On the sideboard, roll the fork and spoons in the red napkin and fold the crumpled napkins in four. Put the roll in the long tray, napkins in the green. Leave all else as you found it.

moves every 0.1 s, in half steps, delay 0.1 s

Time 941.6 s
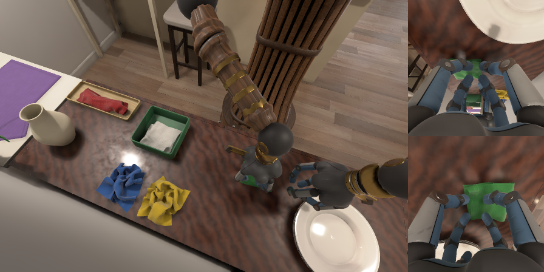C561 R553671305507600500592493539047t500466679i534500679m500533679r467500679e502566394 L585660291467593515535527410027t500523679i523500679m500477678r477500678e694571337

R521512512 L545486510487500499500t500500501i501500501m500500501r500500501
R515514513 L539488510487500499500t500498499i497500499m500503499r503500499
R515516511e515510493 L531490510489500498500t500495498i493500497m500507497r507500497e528486508
R512518508 L522492507494500499500t500500501i501500501m500499501r499500501e517486504
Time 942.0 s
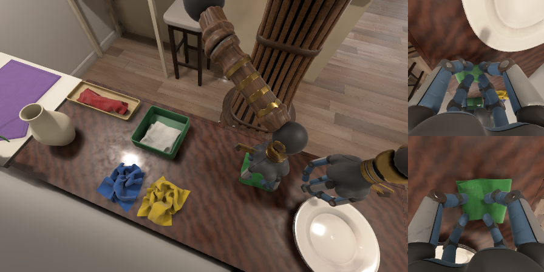C561 R559674308500600500592500539054t500463679i537500679m500537679r463500679e506566391 L596657292468595504536516408022t500521678i520500678m500480678r480500678e707567340

R508516507 L515494503496500499500t500502501e509492502
R503516505
R501514504 L501498504
R498512502 Lr499500500
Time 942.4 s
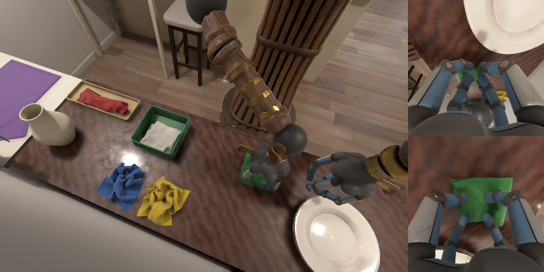C561 R560677308500600500592500539054t500463679i537500679m500537679r463500679e508568390 L599656292468595502536514408024t500522679i521500679m500479679r479500679e711565341

R498508502
R498506502
R498504502
R498504502
